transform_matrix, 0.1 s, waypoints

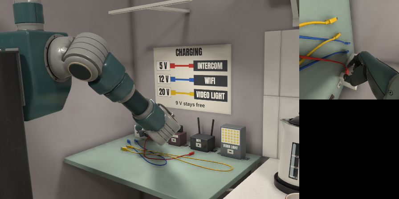R 710 -74 36, 66 -20 -72, 23 97 -5, 13, tips 15 27 124, 15 68 126, 6 43 72, -10 41 64, -21 40 57. Base. Camera -595 -589 455, 92 36 -17, 35 -93 -5
matrix: -0.712 0.232 0.663 0.710 0.133 0.971 -0.198 -0.074 -0.690 -0.053 -0.722 0.036; gripper: 0.013; thumb: 0.015 0.027 0.124; index: 0.015 0.068 0.126; middle: 0.006 0.043 0.072; ring: -0.010 0.041 0.064; little: -0.021 0.040 0.057
base: 0.000 0.000 0.000

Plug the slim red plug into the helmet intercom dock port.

matrix: -0.710 0.242 0.662 0.705 0.140 0.969 -0.204 -0.072 -0.690 -0.052 -0.722 0.049; gripper: 0.014; thumb: 0.015 0.027 0.125; index: 0.015 0.067 0.126; middle: 0.006 0.043 0.074; ring: -0.010 0.041 0.065; little: -0.021 0.040 0.059
base: 0.000 -0.001 0.000
